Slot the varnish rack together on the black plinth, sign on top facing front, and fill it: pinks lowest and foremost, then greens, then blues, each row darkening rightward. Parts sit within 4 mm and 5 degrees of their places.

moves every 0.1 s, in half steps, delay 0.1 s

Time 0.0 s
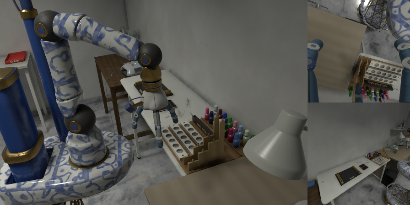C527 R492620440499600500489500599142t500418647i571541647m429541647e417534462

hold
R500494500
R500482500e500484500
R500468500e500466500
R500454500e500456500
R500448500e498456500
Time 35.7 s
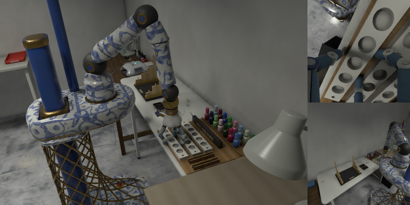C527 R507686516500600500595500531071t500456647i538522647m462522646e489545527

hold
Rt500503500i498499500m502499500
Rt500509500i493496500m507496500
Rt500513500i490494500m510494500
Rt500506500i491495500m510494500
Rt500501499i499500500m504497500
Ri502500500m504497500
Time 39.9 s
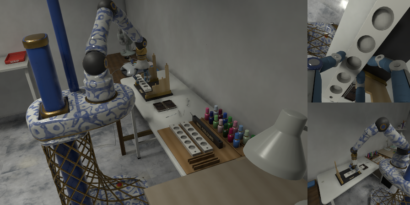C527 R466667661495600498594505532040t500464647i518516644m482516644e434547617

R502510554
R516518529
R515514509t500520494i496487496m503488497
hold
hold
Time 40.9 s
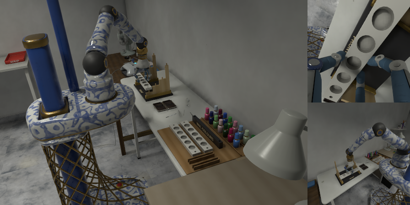C527 R467669669495600500594505532041t500463647i518516644m482516644e435553621

R506508502496498502500
R504510502
R500510502
R500512500m502488498
R500512500
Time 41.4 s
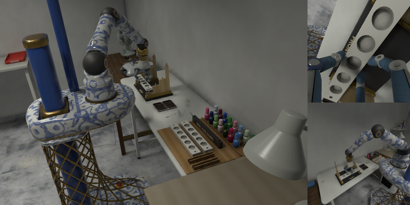C527 R468672670494600498594506533041t500463647i519516644m481516644e436556622

R500512500
R500510500
R500508500i499488497m501489497
R500506500t500518494
Rt500518495m500489498
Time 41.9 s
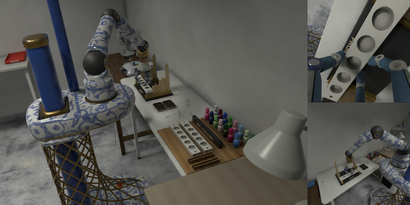C527 R468675670494600498594506533041t500463647i519516644m481515644e436557623

R500500498
Rt500521493i496486496m503487497
Rm504487496
Rt500516495i495493497m503491497
R500500500t500506499i499497499m501497499
Rt500499500i501500500m499500500
Rt500499500i502500500m498501500
Rt500498500i503500500
Rt500498499i503501500m497501500
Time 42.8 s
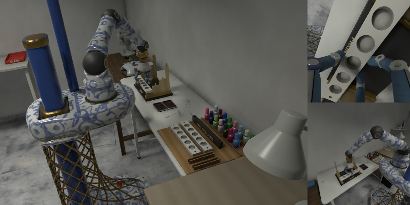C527 R468675670494600498594506533045t500460647i519517644m480517644e436557623

Rt500495499i509503501m492503501
Rt500492499i516506502m485506502
Rt500495500m486505502
Rt500499500i510503502m489503502
R500496500t500502500i505501501
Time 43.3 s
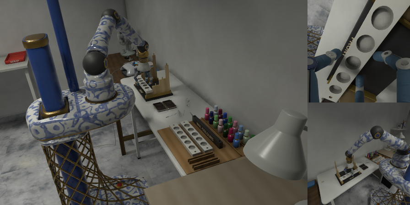C527 R468675670494600498594506533070t500454647i535522646m465522646e436557623

R494482498
R489464491m498500500
R490448471t500501500i501500500
R494444445
R508462416
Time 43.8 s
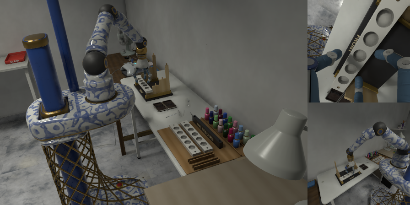C527 R466666663494600499594506533072t500456647i537522647m462522647e434547617

R520486397
R529498390
R533500388
R537500390e529470462
R542502393498500498500
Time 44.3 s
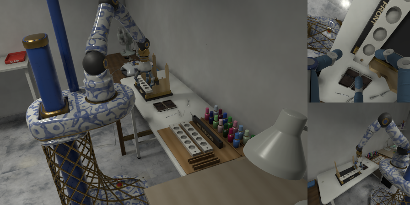C527 R473664635494600499594506533072t500456647i537522647m462522646e441535605

R550504398
R556504400
R564504403
R568504405500500498500
R571506409
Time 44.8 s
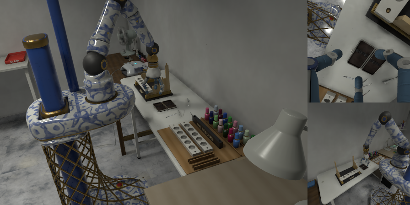C527 R489665609495600499594505533072t500456647i538522647m462522646e455531594

R573506411
R573508411498502498500
R567508409
R562506402e549508458
R556506400500500498500e548508454
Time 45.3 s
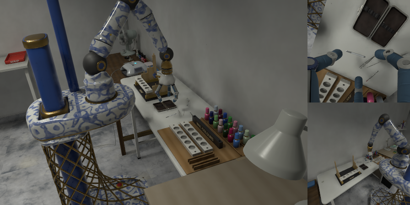C527 R507667584496600499594504533072t500456647i538522647m462522646e470533583

R548508397
R540508393
R533506390500500496500
R527506390
R519506387
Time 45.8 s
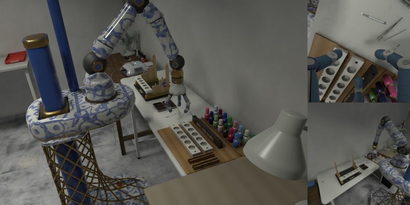C527 R518669556498600500594502533072t500456647i538522647m462522646e481535565

R513506387498502498500
R509506386
R507508388500500498500
R506516402500500498500
R504524424e518524451
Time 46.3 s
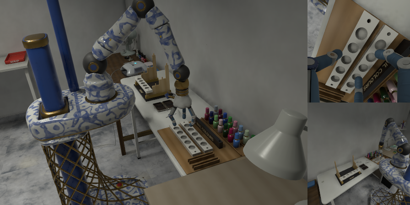C527 R521672526499600501595500532072t500456647i538522647m462522646e486538545

R503532458e520528471
R501534484e519526483
R500524498e513516493
R500508500e504506498
hold
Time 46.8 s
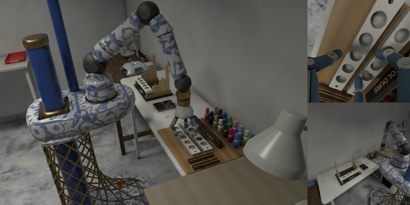C527 R521678521500600500595500532072t500456647i538522647m462522646e490543541

hold
R500518502500502500500
R500534502
R500536502
R500528500
R498516500
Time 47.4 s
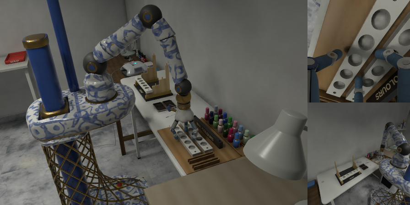C527 R521684521500600500595500531072t500456647i538522647m462522646e494548539

R500506500
hold
hold
Rt500503500i498499500m502499500
Rt500508500i493496500m507496500
Rt500512500i490494500m510494500
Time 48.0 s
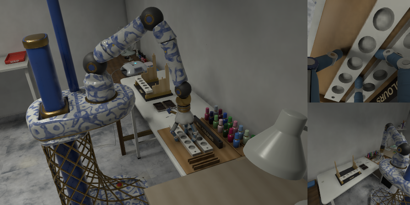C527 R521686521500600500595500531068t500459647i536521647m463521647e494549538

Rt500511500i490494500m510494500
Rt500504499i494496499m506497499
Rt500510496i488492495m512492495
Rt500518493i480487491m520487491
Rt500519493i481487491m518487492
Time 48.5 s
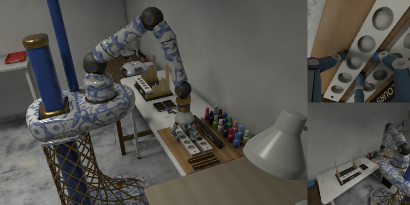C527 R521686521500600500595500532048t500464646i524517645m475517645e494549538

R500496500t500523493i484485493m515486494
R500480502t500523492i491486495m510486495
R497466510t500521493i493485495m508485495
R493464540i493484495m507484495
R486468571
